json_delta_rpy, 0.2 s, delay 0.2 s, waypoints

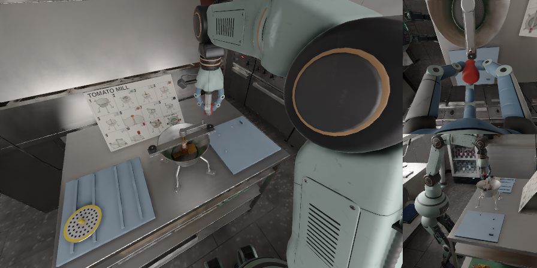R 475 30 303, -1 0 -100, 92 -40 0, 20, tips 0 -17 146, 17 10 146, -15 9 146. Base. Camera 52 187 632, 67 -20 -71, -29 -96 0

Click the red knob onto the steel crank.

{"arm": {"position": {"x": 0.8, "y": 18.6, "z": 14.7}, "rotation": {"roll": 0.6, "pitch": 0.3, "yaw": 3.5}, "grip": 0.04, "thumb": {"thumb_x": 0.0, "thumb_y": 16.0, "thumb_z": -8.0}, "index": {"index_x": -22.9, "index_y": -13.1, "index_z": -14.0}, "middle": {"middle_x": 22.0, "middle_y": -11.9, "middle_z": -13.0}}, "base": {"forward": 0.2, "left": -0.2, "turn_left": 0.0}}
